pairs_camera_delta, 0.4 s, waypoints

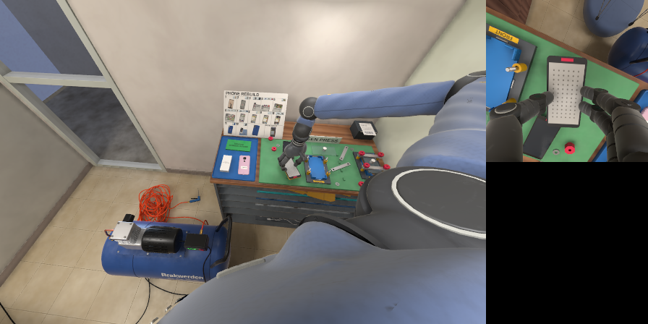R 261 17 994, 0 61 79, -97 20 -15, 46, tips 0 -36 177, 15 33 178, -15 33 178. Base. Head -28 52. Camera 878, 0 -61 -79

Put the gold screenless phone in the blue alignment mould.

position x=+31 y=-23 z=-24 rotation rx=-0.2 ry=-24.2 rz=-31.9 grip=-14 thumb thumb_x=+0 thumb_y=+22 thumb_z=-7 index index_x=+0 index_y=-16 index_z=-5 middle middle_x=+0 middle_y=-16 middle_z=-5 | base forward=+0 left=+0 turn_left=+0.0 | head pan=+0.1 tilt=+0.0
